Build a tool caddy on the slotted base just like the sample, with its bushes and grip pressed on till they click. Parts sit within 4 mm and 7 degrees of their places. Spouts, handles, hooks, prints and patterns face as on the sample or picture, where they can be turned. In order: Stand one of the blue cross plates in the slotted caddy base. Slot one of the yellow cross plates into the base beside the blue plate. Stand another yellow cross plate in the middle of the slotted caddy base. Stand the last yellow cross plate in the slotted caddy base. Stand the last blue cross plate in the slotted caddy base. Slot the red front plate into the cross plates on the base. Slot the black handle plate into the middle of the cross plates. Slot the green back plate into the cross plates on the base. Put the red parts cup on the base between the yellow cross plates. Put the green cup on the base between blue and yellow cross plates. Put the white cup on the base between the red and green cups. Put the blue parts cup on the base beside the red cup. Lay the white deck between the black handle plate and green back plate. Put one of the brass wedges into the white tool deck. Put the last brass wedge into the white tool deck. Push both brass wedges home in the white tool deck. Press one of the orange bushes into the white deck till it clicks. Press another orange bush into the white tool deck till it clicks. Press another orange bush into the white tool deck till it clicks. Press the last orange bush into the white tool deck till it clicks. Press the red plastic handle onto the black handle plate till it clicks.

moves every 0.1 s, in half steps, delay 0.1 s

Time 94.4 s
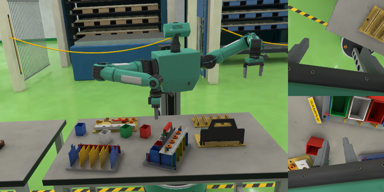C520 R519657589500600499491499400029e435595630 L682629674500600500403500477110e709580763

R600484501500498500500e582476446
R603484499
R603484497500496498500
R601484495
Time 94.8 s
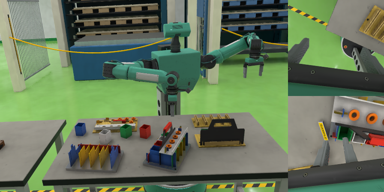C520 R542653588500600499493499400029e453590619 L682629674500600500403500477110e709580763

R599486492498498500500
R600488490498498500500
R602488489e603490473
R602488487500498498500e603492479
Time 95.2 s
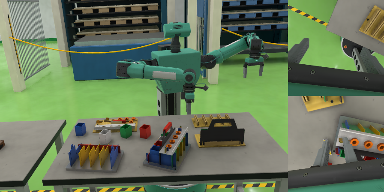C520 R568650586499600499494499400029e475588612 L682629674500600500403500477110e709580763

R600490483e604498483
R598492482498498500500
R599494480498498500500
R595496478
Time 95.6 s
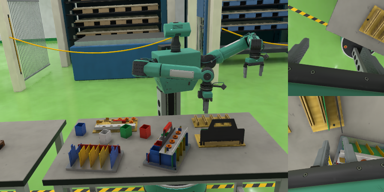C520 R588649582499600499496499400029e499588609 L682629674500600500403500477110e709579763

R585500479498498498500
R570504481
R548508487
R527510493500498500500
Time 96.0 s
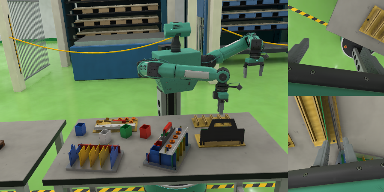C520 R605650578500600499497499400029e516591611 L682629674500600500403500477110e709579763

R510506497
hold
R496498500
hold
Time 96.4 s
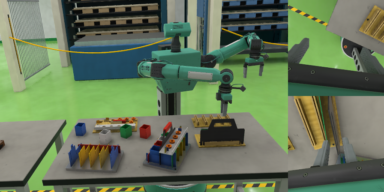C520 R606651577500600499498499400029e519592611 L682629674500600500403500477110e709579763

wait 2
R496498502
R494498503
R494498503
hold
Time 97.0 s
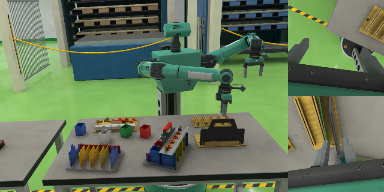C520 R606651577500600499498499400029e518592611 L682629674500600500403500477110e709579763

hold
R500516504500500498500
R501534506
R501542506
